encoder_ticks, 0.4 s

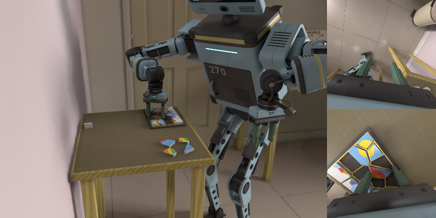R joints 92 55 -86 130 -111 87 40, 366 -217 25, -1 0 -100, 58 -81 0, 59. L joints -22 105 35 137 85 -72 -56, 340 338 94, 0 0 -100, 91 -41 0, 52. Torso joints 399. Base. Camera 1185 766 542, -62 -70 -35, -75 66 -1
3099,2669,1072,3527,784,3039,2500,59,1792,3241,2447,3607,3013,1225,1407,52,399,0,0,2048

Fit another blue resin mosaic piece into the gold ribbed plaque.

3115,2673,1084,3529,807,3051,2477,59,1792,3242,2447,3606,3014,1226,1407,52,399,0,0,2048
